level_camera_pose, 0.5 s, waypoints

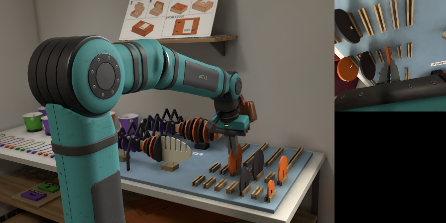R 185 380 1055, 14 97 22, -84 0 53, 4. Camera 475, -1 22 97, 100 6 0
R546595514514597522416500553004

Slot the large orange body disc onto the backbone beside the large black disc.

R542578515514597522415500553000
